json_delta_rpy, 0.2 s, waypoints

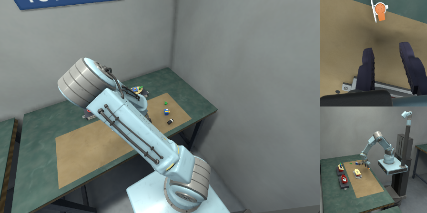R 406 2 62, -18 -10 -98, -48 88 -1, 32. Base. Camera 8 145 714, 58 -34 -74, -50 -86 0

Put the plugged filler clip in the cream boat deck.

{"arm": {"position": {"x": -7.7, "y": -3.4, "z": -4.1}, "rotation": {"roll": -0.5, "pitch": 1.2, "yaw": 0.5}}, "base": {"forward": 0.0, "left": 0.2, "turn_left": 0.0}}
